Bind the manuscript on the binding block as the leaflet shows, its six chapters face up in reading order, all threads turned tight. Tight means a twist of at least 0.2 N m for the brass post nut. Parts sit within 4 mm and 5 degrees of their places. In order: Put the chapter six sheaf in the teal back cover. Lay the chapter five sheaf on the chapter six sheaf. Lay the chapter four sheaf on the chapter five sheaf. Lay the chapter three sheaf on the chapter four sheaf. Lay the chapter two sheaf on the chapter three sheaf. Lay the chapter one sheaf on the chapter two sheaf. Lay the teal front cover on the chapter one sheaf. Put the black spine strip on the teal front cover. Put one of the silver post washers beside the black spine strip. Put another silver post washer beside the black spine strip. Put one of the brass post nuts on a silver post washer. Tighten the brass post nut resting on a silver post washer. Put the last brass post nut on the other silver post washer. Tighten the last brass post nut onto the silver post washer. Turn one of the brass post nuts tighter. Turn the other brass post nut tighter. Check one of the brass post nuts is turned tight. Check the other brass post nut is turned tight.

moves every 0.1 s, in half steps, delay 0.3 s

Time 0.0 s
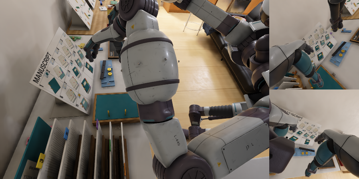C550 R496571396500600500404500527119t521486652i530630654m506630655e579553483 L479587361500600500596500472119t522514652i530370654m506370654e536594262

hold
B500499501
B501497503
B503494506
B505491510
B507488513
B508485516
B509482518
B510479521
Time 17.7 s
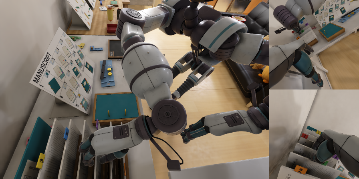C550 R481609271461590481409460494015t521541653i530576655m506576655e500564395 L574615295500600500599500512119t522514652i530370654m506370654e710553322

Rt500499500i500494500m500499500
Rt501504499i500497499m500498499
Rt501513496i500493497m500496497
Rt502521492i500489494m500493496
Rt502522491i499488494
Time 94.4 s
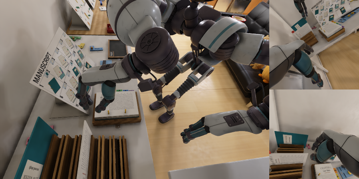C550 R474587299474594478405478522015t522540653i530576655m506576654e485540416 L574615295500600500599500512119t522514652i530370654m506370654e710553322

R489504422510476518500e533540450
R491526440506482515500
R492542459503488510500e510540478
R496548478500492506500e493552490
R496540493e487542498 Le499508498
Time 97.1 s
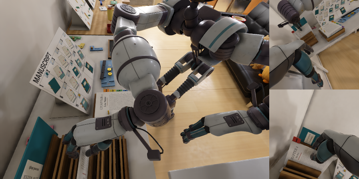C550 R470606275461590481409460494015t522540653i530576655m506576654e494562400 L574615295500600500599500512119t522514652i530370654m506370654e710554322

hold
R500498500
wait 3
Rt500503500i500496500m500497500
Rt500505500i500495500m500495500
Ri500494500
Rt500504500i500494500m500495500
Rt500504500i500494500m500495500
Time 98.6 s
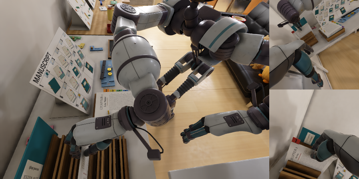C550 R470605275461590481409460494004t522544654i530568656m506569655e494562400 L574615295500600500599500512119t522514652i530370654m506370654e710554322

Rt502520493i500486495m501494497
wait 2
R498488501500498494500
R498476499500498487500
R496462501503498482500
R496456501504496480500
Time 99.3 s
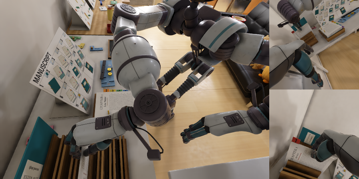C550 R470605275462590481409460494001t522547653i531567655m507569654e494562400 L574615295500600500599500512119t522514652i530370654m506370654e710554322

R496444501503496480500
R496432501501498483500
R498416501501498489500
R501408502500500494500
R504400513499502496500
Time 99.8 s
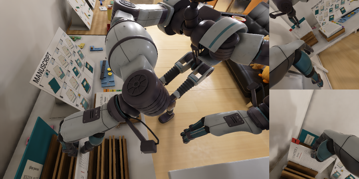C550 R470596275477596483404475491000t522547653i531566655m507568654e493558402 L574615295500600500599500512119t522514652i530370654m506370654e710554322

R507398529497502497500e501436525
R507406552492506494500t503521492e480432546
R510422570488512487500e466438560
R510458576486516481500e456454569
R511490574482518476500e451464573
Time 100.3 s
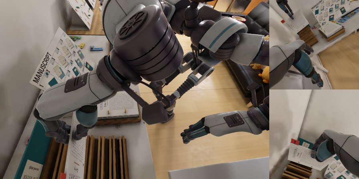C550 R471571278483597482402482491000t522546653i531566654m507568654e496544404 L574615295500600500599500512119t522514652i530370654m506370654e710554322

R511512572482520474500e449476574
R511516572481522472500e446496570
R511518572481522472500
R511518572483520472500
R511520572483520472500
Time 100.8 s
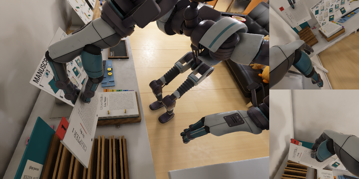C550 R475561296495595469400498508000t522546653i531566654m507568653e484532423 L574615295500600500599500512119t522514652i530370654m506370654e710554322

R513520571481522472500
R513520571482522474500
R513520571482520474500
R513520571483520472500
R513520571483520472500
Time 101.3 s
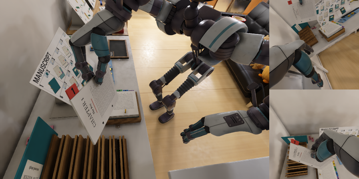C550 R479566317511586450408527527000t522546653i531566654m507568653e466540446 L574615295500600500599500512119t522514652i530370654m506370654e710553322

R515520571481520472500
R514524569481520472500
R512530561482522474500
R510538549482522474500
R509550537481520472500
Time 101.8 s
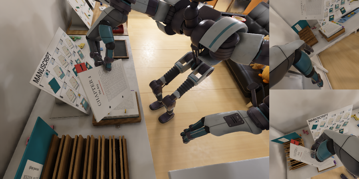C550 R482570334517573434421551535000t522546653i531565654m507568653e458549461 L574615295500600500599500512119t522514652i530370654m506370654e710553322

R506558527481520472500
R505560524480520475500e485584542
R504558522480520475500t504521492m500496499e489584541
R504560522480520475500e493578546
R507558523480520475500e496570551
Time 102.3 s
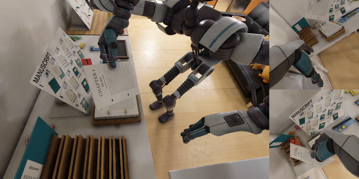C550 R485581346517554418446575538000t522546653i531565654m507568653e451570479 L574615295500600500599500512119t522514652i530370654m506370654e710554322

R509560522480520475500
R507558523480520475500
R506558521480520475500
R506556521480520475500
R506556521483518478500
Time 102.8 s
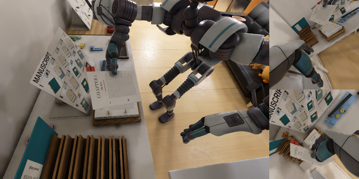C550 R486595351511536407470590531000t522546653i531565654m507568654e450586490 L574615295500600500599500512119t522514652i530370654m506370654e710554322

R508554519484516480500
R506556513487512485500e513552538
R503558510491508490500e515544529
R502552506496504495500e513536521
R501540502497502497500e510524512
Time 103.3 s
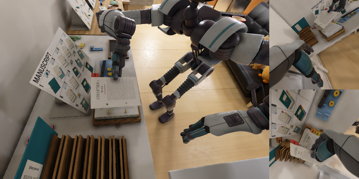C550 R487609356500518402495598518000t522546653i531565654m507568654e453605502 L574615295500600500599500512119t522514652i530370654m506370654e710554322

R500522500e504514507
hold
hold
hold
R501502502503500497500
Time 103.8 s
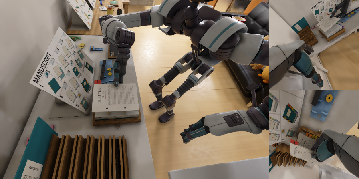C550 R488621357496514401502599514000t522546653i531565654m507568654e455613507 L574615295500600500599500512119t522514652i530370654m506370654e710554322

R501504502505500494500
R502504499505500496500
R502502499505500496500
hold
Rt505522492
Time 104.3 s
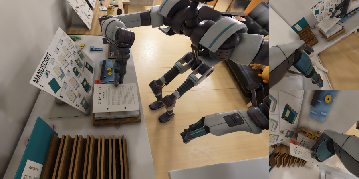C550 R488621357497516401504599516000t522546653i531565654m507568654e455613507 L574615295500600500599500512119t522514652i530370654m506370654e710554322

hold
hold
R500506500
R500510500502498501500
R500512500
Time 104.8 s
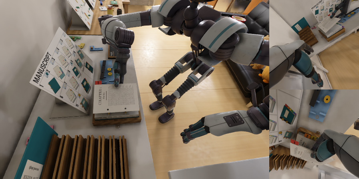C550 R488622357497519402505598519000t522546653i531565654m507568654e455612506 L574615295500600500599500512119t522514652i530370654m506370654e710554322

R499510498502500501500
R499506498506500500500
R501502498508500500500
R501500498508500500500
R499500498509500502500
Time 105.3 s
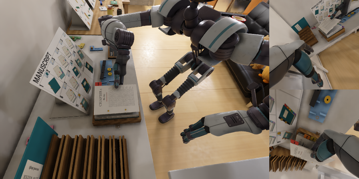C550 R488624357498520402504598520000t522546653i531565654m507568654e455613505 L574615295500600500599500512119t522514652i530370654m506370654e710554322

R499498498
hold
hold
hold
R500500500
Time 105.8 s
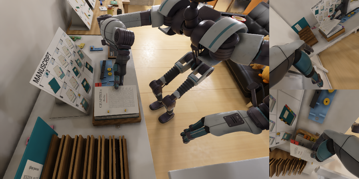C550 R488625357498527404504596527000t522546653i531565654m507568654e454610501 L574615295500600500599500512119t522514652i530370654m506370654e710554322

Rt503513496i499493497m500497499
R500500500498500499500t500502500i500499500m500499500
R500500500500500500500t500499500i500501500m500501500
R501498502513500502500
R501496502526500503500i500501500m500501500
R499498502532502503500t500499500i500501500m500501500
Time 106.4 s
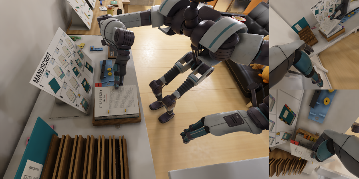C550 R488625357498527404504596527002t522545654i531566655m506568654e454611501 L574615295500600500599500512119t522514652i530370654m506370654e710554322

R499500504533502505500t500496500i500504500m500504500e490450445
R500502506533500505500t500494500i500509500m500507500
R498502509530500504500t500496500i499509499
R497504511526500503500t500499500i499508499m500503500
R498502515521500502500i499502500m499500500
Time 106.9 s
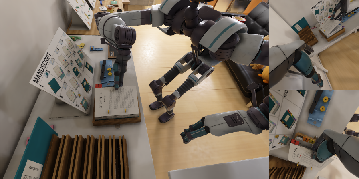C550 R488625358496549413501587549009t522542653i531570655m506572654e452602491 L574615295500600500599500512119t522514652i530370654m506370654e710554322

R497500520520500503500i500499501
R498496521517500501500
R499492523515500502500i500498500
R496488522513502502500
R497486518509502502500
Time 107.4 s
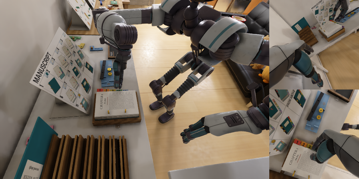C550 R487627363495566425498575566017t522540653i530577655m506576655e451594483 L574615295500600500599500512119t522514652i530370654m506370654e710554322

R499488511506500500500
hold
hold
hold
hold
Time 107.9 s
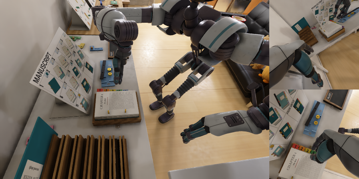C550 R487624368494572431498569573016t522540653i530576655m505576655e450590483 L574615295500600500599500512119t522514652i530370654m506370654e710554322

R495488491503494503500e499478490
R490474480507488508500e499446477
R485462471510482514500e502420466
R484456467513480515500e507404460
R482450461513476517500e512400457
R481446458514474519500e519400451
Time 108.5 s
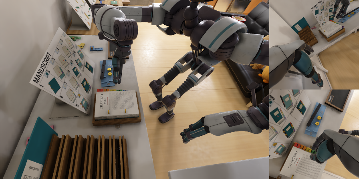C550 R486622366495574433493567574016t522540653i530576655m505576655e450585480 L574615295500600500599500512119t522514652i530370654m506370654e710554322

R479444458516474520500e525398451
R479442456516474520500e531394455
R479440456515474521500e536398458
R481444458515474521500e533426457
R481444456515472521500
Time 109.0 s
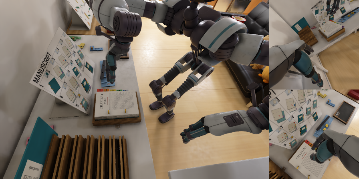C550 R481609356496582442466553577016t522540653i530576655m505576655e454558468 L574615295500600500599500512119t522514652i530370654m506370654e710554322

R479446456515472523500
R479446456515474523500
R481446456515474521500
R480448454515474521500
R476452449515474521500
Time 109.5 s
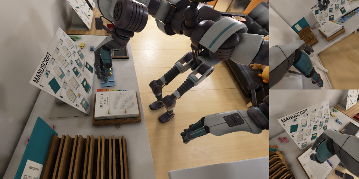C550 R474592343493589455436531570016t522540653i530576655m505576655e465537454 L574615295500600500599500512119t522514652i530370654m506370654e710554322

R470464436515472521500
R464476421513472521500
R459486410513474523500
R455490405513474523500
R454494403513472521500e535514429
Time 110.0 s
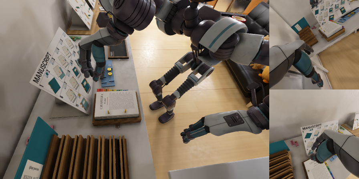C550 R468581331488593465418510556016t522540653i530576655m505576655e472530445 L574615295500600500599500512119t522514652i530370654m506370654e710554322

R454494403513472521500e528536431
R453496404513472523500e522560427
R453498404513472523500e520576427
R454498403513472521500e529568429
R455500405511472522500
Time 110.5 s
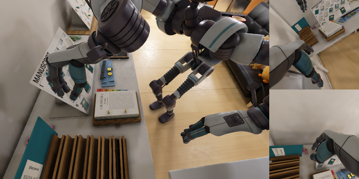C550 R455577304477594475406485530016t522540653i530576655m505576655e483536421 L574615295500600500599500512119t522514652i530370654m506370654e710554322

R459500410511474522500
R463504417508476521500
R470526436507482517500e539544455
R479544458503488512500e517546472
R487550479500492506500
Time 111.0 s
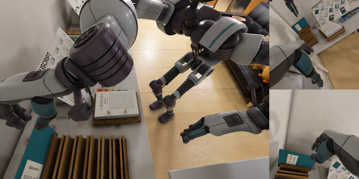C550 R443576281467593481405468505016t522540653i530576655m505576655e494546405 L574615295500600500599500512119t522514652i530370654m506370654e710554322

R493542492
R498524499
hold
hold
hold
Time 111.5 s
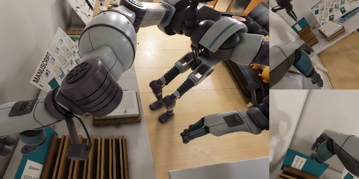C550 R438584271462591482408460494016t522540653i530576655m505576655e499555398 L574615295500600500599500512119t522514652i530370654m506370654e710554322

hold
hold
R500514500
R500526500
R500532500
R500532500
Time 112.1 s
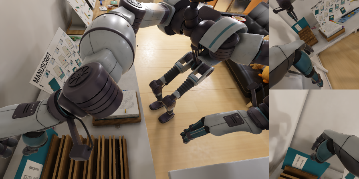C550 R438585271462590481409460494016t522540653i530576655m505576655e499555398 L574615295500600500599500512119t522514652i530370654m506370654e710554322

R500530500
R500526500e494522500
R500516500
hold
hold
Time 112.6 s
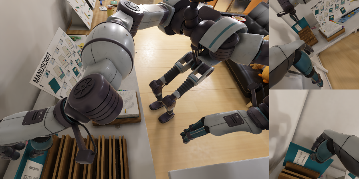C550 R439593271462590481409460494016t522540653i530576655m505576655e497559398 L574615295500600500599500512119t522514652i530370654m506370654e710554322

hold
Rt500502500i500498500m500498500
Rt500505500i500495500m500495500
Rt500505500i500495500m500495500
Rt500505500i500494500m500495500
Rt500505500i500494500m500495500
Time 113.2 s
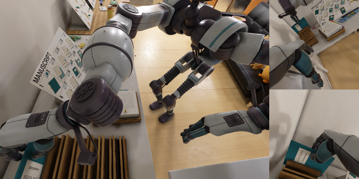C550 R439595271462590481408460494015t522540653i530576655m505576655e496561398 L574615295500600500599500512119t522514652i530370654m506370654e710553322

Rt499505500i500494500m500495500
Rt500501499i500498499m500499499
Rt500509496i500494497m501498498
Rt502517493i499490495m501496497
Rt502522492i499487495m501493497
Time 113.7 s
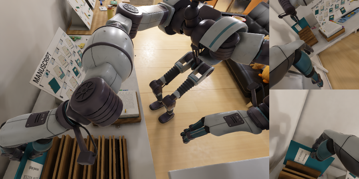C550 R439595271462590481409460494003t522546654i530569656m505569655e496561398 L574615295500600500599500512119t522514652i530370654m506370654e710553322

hold
hold
R498486501501500496500i500487495
R498474501501498489500
R498466501501498483500
R497460503503498480500
